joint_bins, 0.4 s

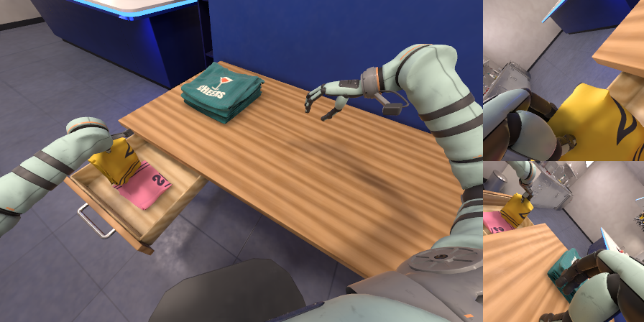R joints 22 74 12 110 125 -84 3, 466 -334 1051, 16 18 -97, 65 72 24, 36, tips 13 15 104, 18 63 105, 4 64 106. L joints 55 49 -44 88 52 -102 111, 630 313 873, 12 10 -99, -78 -61 -16, 0, tips 13 -37 102, 17 -50 105, 4 -49 105. Torso joints 225. Base. Head -15 45. Camera 147 -22 1340, 57 -18 -80, -26 -97 4

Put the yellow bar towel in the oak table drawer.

128 128 128 128 128 128 128 113 128 128 128 128 128 128 128 128 128 113 120 121 153 114 106 161 0 128 128 128 128 128 128 128 128 128 127 128 128 128 128 128
